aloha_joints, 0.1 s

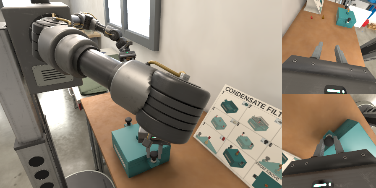R joints 75 68 -104 130 -72 -22 91, 321 -394 930, 0 0 -100, -85 53 0, 30. L joints 79 60 -103 100 -29 36 48, 487 240 1035, -2 -85 -53, -100 1 1, 40. Torso joints 855. Base. Camera 81 -813 1454, 36 80 -48, 91 -41 0
[1.385, 1.054, -1.804, 1.742, -0.510, 0.625, 0.838, 0.36, 1.309, 1.183, -1.810, 2.275, -1.251, -0.382, 1.596, 0.27, 0.855, 0.000, 0.000, 0.000]

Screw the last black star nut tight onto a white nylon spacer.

[1.385, 1.054, -1.804, 1.742, -0.510, 0.625, 0.839, 0.36, 1.307, 1.183, -1.808, 2.274, -1.252, -0.382, 1.648, 0.00, 0.855, 0.000, 0.000, 0.000]
